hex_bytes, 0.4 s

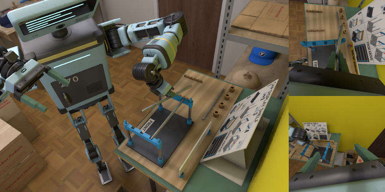R -321 428 467, 78 57 -27, -30 -5 -95, 110. L 52 670 681, 49 84 25, 55 -8 -83, 11. Base. Camera 937, -7 70 71, 99 10 0

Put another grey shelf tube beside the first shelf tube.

8008008008008008000005C977E7E3A688095ABFFF800800800
